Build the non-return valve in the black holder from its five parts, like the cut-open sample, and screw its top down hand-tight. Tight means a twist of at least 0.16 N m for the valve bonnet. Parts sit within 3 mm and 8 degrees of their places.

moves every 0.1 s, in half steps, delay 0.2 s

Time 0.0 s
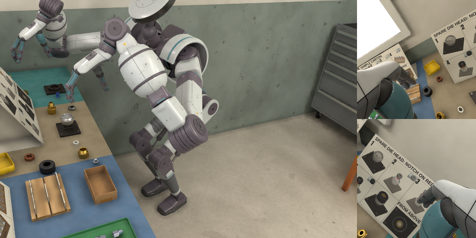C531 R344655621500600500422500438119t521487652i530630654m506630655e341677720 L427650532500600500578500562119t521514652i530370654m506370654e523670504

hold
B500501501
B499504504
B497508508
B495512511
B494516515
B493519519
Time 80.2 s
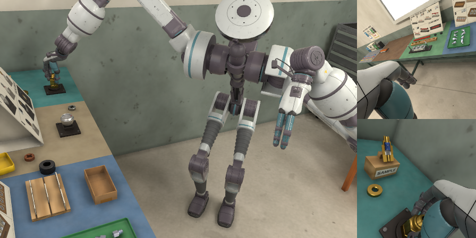C531 R348702663499600499437501578033t522530653i533584654m510584655e445566658 L598650488500600500534500594119t521514652i530370654m506370654e695670513

R499498498502600499500
R499500498502594499500
R499498498502560499500
hold
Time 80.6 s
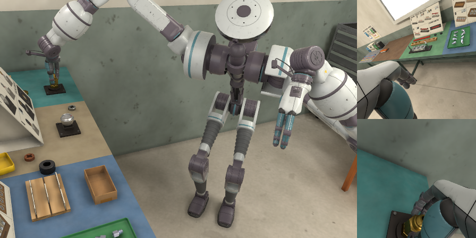C531 R348702663499600499497501600033t521530653i533584654m510584655e439573652 L598650488500600500534500594119t521514652i530370654m506370654e694670513

hold
hold
Rt502511498i500495499m499494498
Rt500504500i500498500m500498500
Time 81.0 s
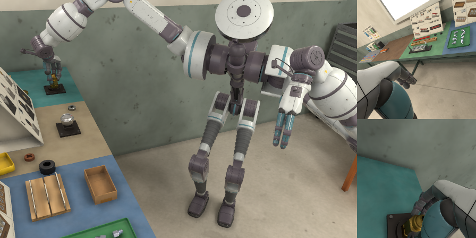C531 R348702662499600500514500599033t521530653i533584654m509584655e435578650 L598650488500600500534500594119t521514652i530370654m506370654e695670513

R498498501500496500500t500499500i500501500m500501500
R500498500500490500500
R500500500500478500500i500501500m500501500
R500500500500460500500t500500499i500501500m500501500
R500500500500430500500t500497500i500503500m500503500e533458512
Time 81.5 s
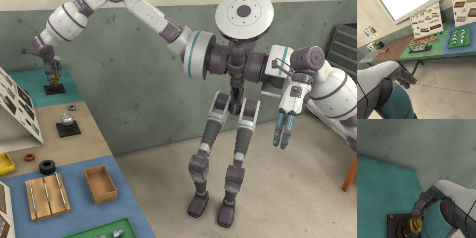C531 R348702662500600500511500599036t521528653i534585654m509585655e435578650 L598650488500600500534500594119t521514652i530370654m506370654e695670513

R500498500500404500500t500493500i500507500m500508500
R501498502500392500500t500492500
R501498502498390501500t499494500i500505500e544456542
R503500500498390501500t500499500
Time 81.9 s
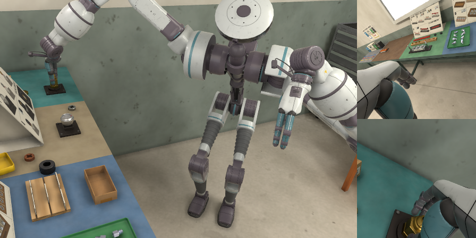C531 R348702662500600500464500593043t522525653i534589654m509589655e441570654 L598650488500600500534500594119t521514652i530370654m506370654e694670513

R502500499498390501500t500502500
R502502499497390500500
R502502499497388500500
R500500500497388500500
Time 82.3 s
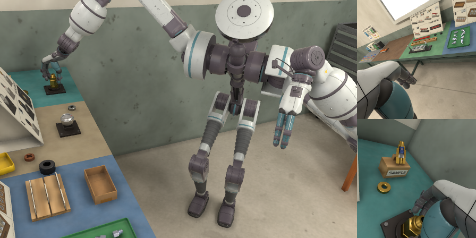C531 R347702662500600501408500539052t521521653i534594654m509593655e449564664 L598650488500600500534500594119t521514652i530370654m506370654e695670513

R500500500497390500500
R500500500499390498500
R501502502499390498500
R501502502498390497500
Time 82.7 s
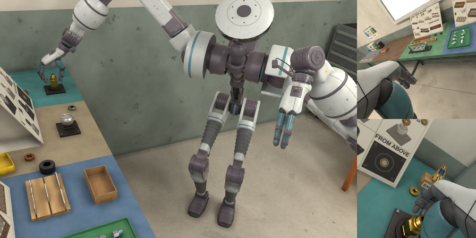C531 R348702662500600501409500459051t521522653i534594654m509593655e448566673 L599650488500600500534500594119t521514652i530370654m506370654e695670513

R501502502498390497500
R501502502499390496500e443582512
R500502500499390496500
R500502500500388497500
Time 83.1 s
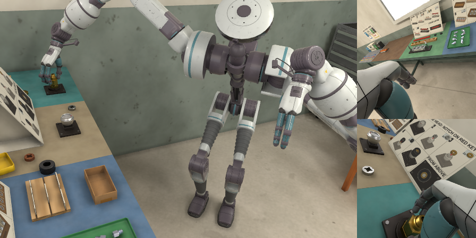C531 R348702662499600500466500406051t521522653i534594654m509593655e440578679 L598650488500600500534500594119t521514652i530370654m506370654e695670513

R500504500500388497500
R500502500500390497500
R500502500502398496500e460570465
R498500501502436496500
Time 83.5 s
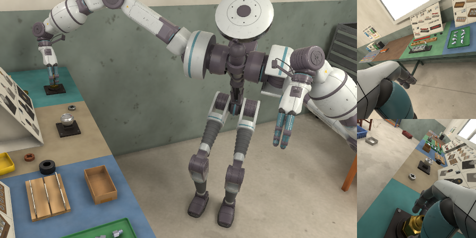C531 R348702662499600500546501411051t521522653i534594654m509593655e429596679 L598650488500600500534500594119t521514652i530370654m506370654e695670513

R500500500
R501498502502496499500
R501500502
R500502500500500500500
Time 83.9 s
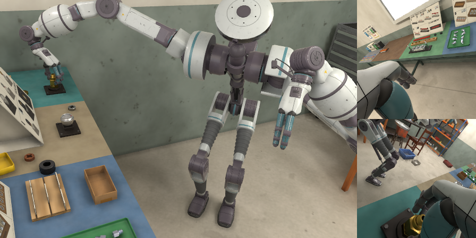C531 R348702662500600500582500443051t521522653i534594654m509593655e424605674 L598650488500600500534500594119t521514652i530370654m506370654e694670513

Rt500501500i500499500m500498499
Rt500505500i500495500m500494499
Rt500508501i500492500m500491500
R500498500500502500500t500510500i500490500m500490500
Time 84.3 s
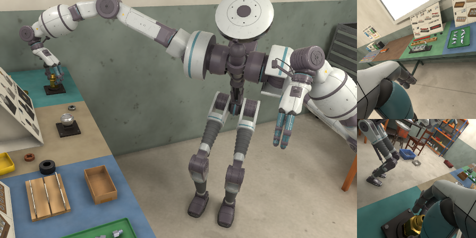C531 R348703662500600500582500443050t521522653i534594654m509593655e424605674 L598650488500600500534500594119t521514652i530370654m506370654e694670513

R500500500500504500500t500510500i500490500m500496500
R500500500500506500500t500498500i500499500m500501500
R500500500500510500500t500504499i499499499m499497499
R500500500500520500500t501510498i499497499m499493498
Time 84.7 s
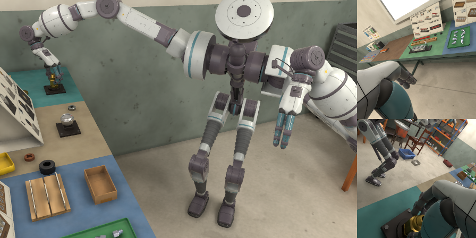C531 R348702662500600500581500442034t521530653i534584655m509585655e424605674 L598650488500600500534500594119t521514652i530370654m506370654e694670513

R500500500500534500500t502515496i499494498m499491497
R497500500500554500500
R499500498498572501500t501515497i499493499m500491498
R500498500500588503500m500492498
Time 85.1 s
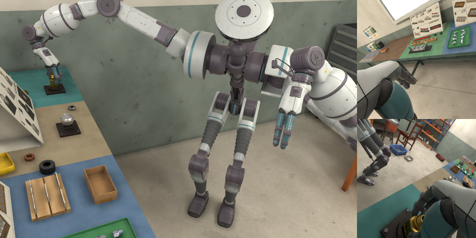C531 R348703662501600501568500427033t522531653i533584654m509584654e426601677 L598650488500600500534500594119t521514652i530370654m506370654e694670513

R498498501500598503500e543422509
R498500501500602503500
R498500501500602503500
R498500501500602503500
